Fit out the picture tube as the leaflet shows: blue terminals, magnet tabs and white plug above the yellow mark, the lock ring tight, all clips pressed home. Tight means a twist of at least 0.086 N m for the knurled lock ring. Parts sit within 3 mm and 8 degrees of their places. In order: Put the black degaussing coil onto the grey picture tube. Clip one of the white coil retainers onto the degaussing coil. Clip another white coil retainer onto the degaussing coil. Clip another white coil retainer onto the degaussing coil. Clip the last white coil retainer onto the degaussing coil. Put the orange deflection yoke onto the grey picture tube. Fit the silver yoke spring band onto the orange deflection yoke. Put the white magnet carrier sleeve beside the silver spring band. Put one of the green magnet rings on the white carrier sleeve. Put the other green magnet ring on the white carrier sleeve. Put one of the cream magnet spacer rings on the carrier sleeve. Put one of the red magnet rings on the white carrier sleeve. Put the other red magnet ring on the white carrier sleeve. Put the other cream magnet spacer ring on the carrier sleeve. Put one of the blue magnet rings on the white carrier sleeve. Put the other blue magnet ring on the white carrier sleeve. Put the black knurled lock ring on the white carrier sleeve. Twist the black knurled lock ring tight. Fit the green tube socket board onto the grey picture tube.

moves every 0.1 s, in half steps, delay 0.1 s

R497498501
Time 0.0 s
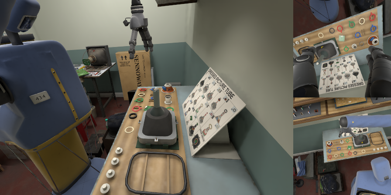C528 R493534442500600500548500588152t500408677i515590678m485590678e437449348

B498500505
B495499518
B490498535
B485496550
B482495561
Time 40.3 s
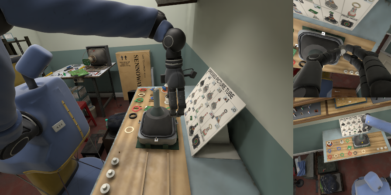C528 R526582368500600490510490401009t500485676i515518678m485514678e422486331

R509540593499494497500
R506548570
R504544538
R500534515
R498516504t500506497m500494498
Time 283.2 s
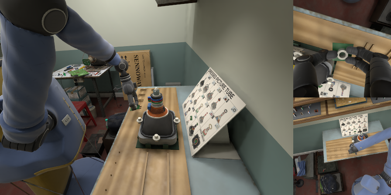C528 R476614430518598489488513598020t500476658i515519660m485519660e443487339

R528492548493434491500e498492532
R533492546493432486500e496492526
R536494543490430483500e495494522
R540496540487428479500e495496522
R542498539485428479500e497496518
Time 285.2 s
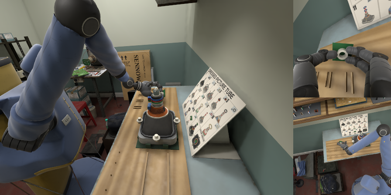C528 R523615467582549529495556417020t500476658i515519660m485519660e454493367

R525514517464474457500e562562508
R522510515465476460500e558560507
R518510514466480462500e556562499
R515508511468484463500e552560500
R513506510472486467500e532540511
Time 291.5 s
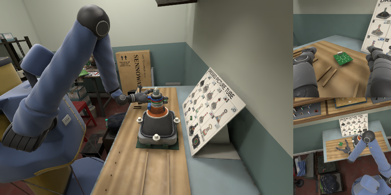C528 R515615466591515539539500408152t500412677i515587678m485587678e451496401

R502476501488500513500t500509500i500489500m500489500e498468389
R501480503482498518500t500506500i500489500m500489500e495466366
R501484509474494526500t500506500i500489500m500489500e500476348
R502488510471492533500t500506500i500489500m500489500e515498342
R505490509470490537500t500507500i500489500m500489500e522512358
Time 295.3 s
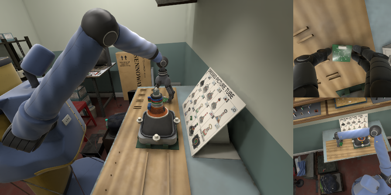C528 R524624468501600499582498443061t500457676i515541678m485541678e462502379

Rt500504500i500496500m500496500
Rt500507499i500495499m500495499
Rt500515497i500489498m500489498
Rt500522494i500484496m500484496
Rm500485497
Ri500484497m500484497
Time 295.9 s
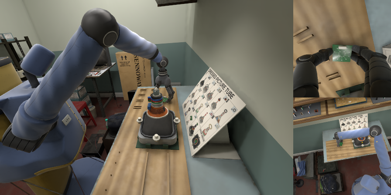C528 R524624469501600499582498443052t500462676i515537678m485537678e462502379

Rt500519495m500485497
Rt500518496i500485497
Rt500517496i500486497m500486497
Rm500487497
R497496501t500516496i500487497
R497482501
R497464501500502500500
R495444496500512500500m500488498
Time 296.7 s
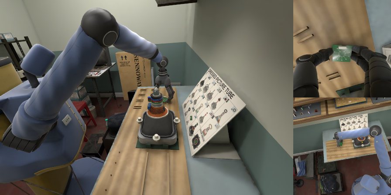C528 R524623468501600499582498443052t500462676i515537678m485537678e462501379

R490432487501526498500
R482432471502552496500
R474436457502576496500
R474446448502590496500e493490439
R472454447502594496500
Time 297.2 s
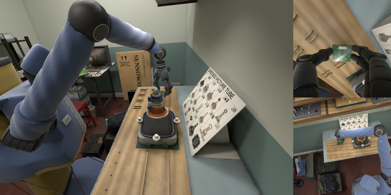C528 R521608463503600500556498417052t500462676i515537678m485537678e457496370

R469456448502594496500
R472458447504594495500
R470458447504594495500
R472458447504594495500e489498442
R471458449506592496500e486496445
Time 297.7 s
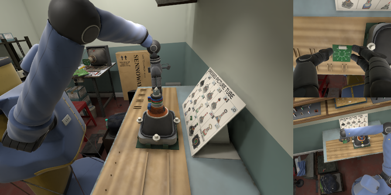C528 R514596448508600500474502403052t500462676i515537678m485537678e456495351

R470458451506590496500e476488449
R473458450508588497500e463478454
R472458452509588495500e455472458
R471458449509590495500e450472458
R472458447510592496500e448474457
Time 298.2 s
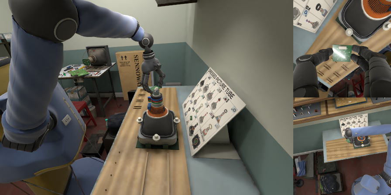C528 R508586435512599500412511454052t500462676i515537678m485537678e447490336

R472456447512592496500e446474458
R472456447512594496500e456484454
R471456449513594495500e463492452
R472458447513592495500e450484458
R472456447515592495500e448484457
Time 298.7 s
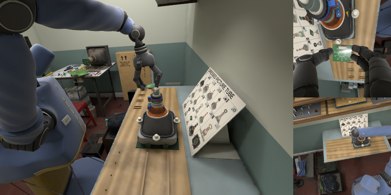C528 R501575420516599500408515537052t500462676i515537678m485537678e434485323

R469456448515592495500e462496452
R475458446517592496500e473508450
R482458445517592496500e474508453
R496460442516586498500e458494465
R512462440515578500500e459490474
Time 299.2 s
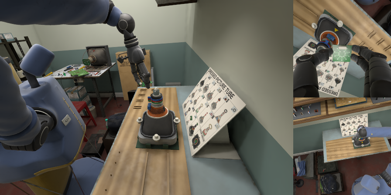C528 R495564406520598500468507595052t500462676i515537678m485537678e423484310

R532472444510556502500e483500482
R548484453505532504500e509508493
R547494470502514505500e516508502
R531496482t500515497
R514496493
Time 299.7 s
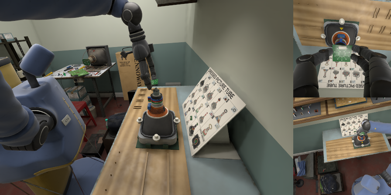C528 R503559392517598500512498599052t500462676i515537678m485537678e419484307

hold
hold
hold
hold
R501500503500500506500i500488498e505498509
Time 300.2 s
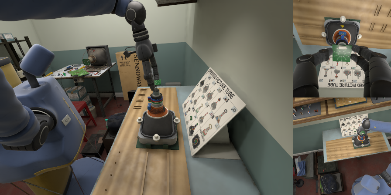C528 R505559391517598500512498599053t500462676i515537678m485537678e419484307

R506504502502500512500e504492521
R507508503503500519500e505488530
R506508502502500520500e515492532
R504510502503500519500e522500526
R504512502501500513500e522504515
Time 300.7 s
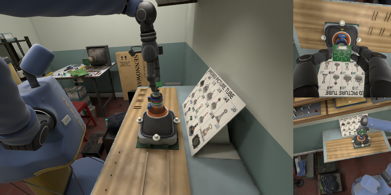C528 R507561391504600501512498599053t500462676i515537678m485537678e421481313

R500510500501500507500e517506507
R497508501t500514497i500489498m500489498
hold
R497500501
hold
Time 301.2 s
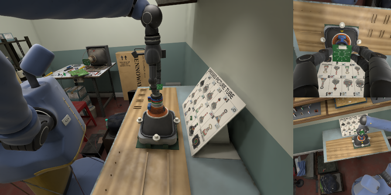C528 R507564391499600503512498599053t500462676i515537678m485537678e423482315

hold
R497500501
hold
hold
R497500503
hold
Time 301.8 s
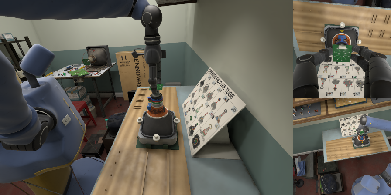C528 R507564391499600503512498599053t500462676i515537678m485537678e424482315

hold
R499500502
R499502502
hold
hold
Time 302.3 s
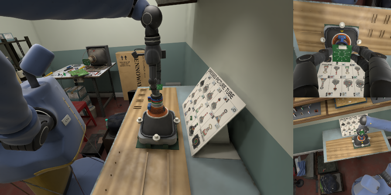C528 R507564391499600502512498599053t500462676i515537678m485537678e424483315

hold
R497498501
R497494501
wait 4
Rt500511498i500491498m500491498
R499498502t500504500i500497500m500497500
Rt500499500i500501500m500501500
Rt500498500i500502500m500502500
R497500503t500497500i500503500m500503500
Rt500496500i500504500m500504500
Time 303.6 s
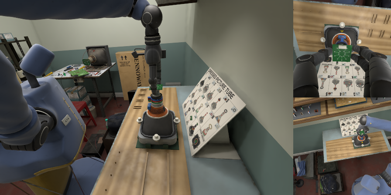C528 R507564391499600502512498599056t500460677i515539678m485539678e424482315

Rt500495500i500505500m500505500
R497496501
Ri500503500
hold
Rm500501500
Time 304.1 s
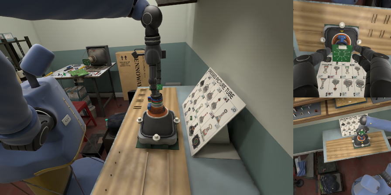C528 R507564391499600503512498599068t500454677i515544678m485544678e424483314

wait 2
R488498504
R477496503
R464496504
R449496507
R438496509e479500478
R430494512e473498476
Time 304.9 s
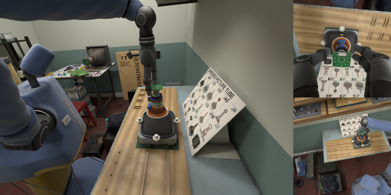C528 R501564392500600502512498599068t500454677i515544678m485544678e421483311

R425494523499500497500
R423496535498500495500
R422496548499500491500
R424496558498500488500e481494494
R429496557498500488500e481490503
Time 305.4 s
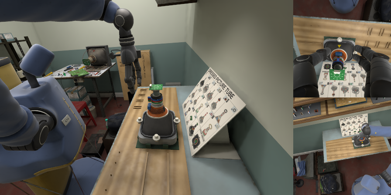C528 R482563399504600501512498599068t500454677i515544678m485544678e415482306

R437496552499500491500e487490505
R454496537500500494500
R470496525502498496500
R486498514
hold
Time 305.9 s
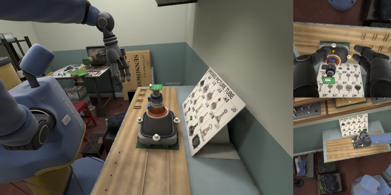C528 R469563410513599500512499599068t500454677i515544678m485544678e411479308

hold
hold
hold
hold
hold
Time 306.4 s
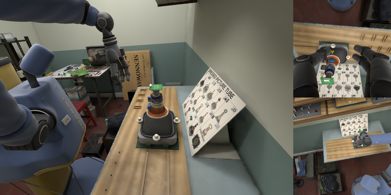C528 R468563410512599501511498599068t500454677i515544678m485544678e411479308

hold
hold
hold
hold
hold
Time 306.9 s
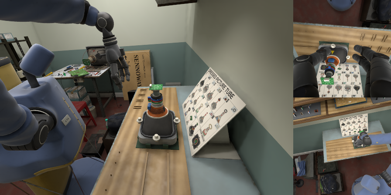C528 R468563410512599501511498599068t500454677i515544678m485544678e411479308

done
